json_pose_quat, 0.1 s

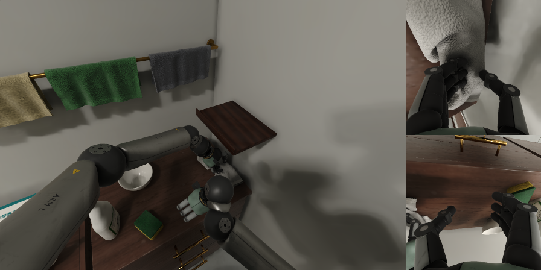R 429 -17 89, 30 30 -90, -54 84 10, 69, tips 0 -44 145, 23 43 146, 0 43 146, -23 43 147. L 637 -174 43, 19 -49 -85, 30 -80 52, 21, tips 0 20 145, 23 -19 147, 0 -19 147, -23 -19 146. Base. Head -8 42. Camera 137 -12 706, 73 -10 -67, -14 -99 0
{"right": {"position": [0.429, -0.017, 0.089], "rotation": [0.191, -0.265, 0.939, 0.107], "gripper": 0.069, "thumb": [0.000, -0.044, 0.145], "index": [0.023, 0.043, 0.146], "middle": [0.000, 0.043, 0.146], "ring": [-0.023, 0.043, 0.147]}, "left": {"position": [0.637, -0.174, 0.043], "rotation": [0.267, 0.946, 0.173, 0.054], "gripper": 0.021, "thumb": [0.000, 0.020, 0.145], "index": [0.023, -0.019, 0.147], "middle": [0.000, -0.019, 0.147], "ring": [-0.023, -0.019, 0.146]}, "base": [0.000, 0.000, 0.000], "head": [-0.140, 0.732]}

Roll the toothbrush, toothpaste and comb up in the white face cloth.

{"right": {"gripper": 0.070, "ring": [-0.023, 0.042, 0.147]}, "left": {"position": [0.637, -0.174, 0.042], "rotation": [0.266, 0.947, 0.173, 0.053], "gripper": 0.023, "thumb": [0.000, 0.021, 0.145], "index": [0.023, -0.022, 0.147], "middle": [0.000, -0.021, 0.147]}}
